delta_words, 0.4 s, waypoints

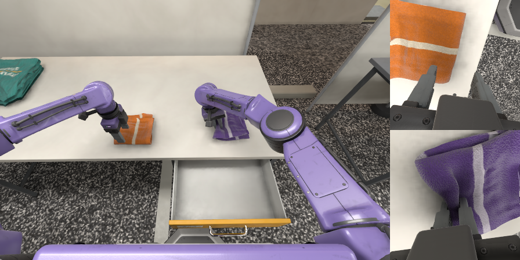R 112 653 498, 32 95 1, 95 -32 1, 17. L -295 571 394, 0 100 0, 1 0 -100, 59. Base. Head 0 54. Camera 1453, 0 81 58, 100 0 0

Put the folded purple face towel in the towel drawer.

R right 5 down 1 near 1 tipaway 0 close 9 L right 1 B500500500 E500500
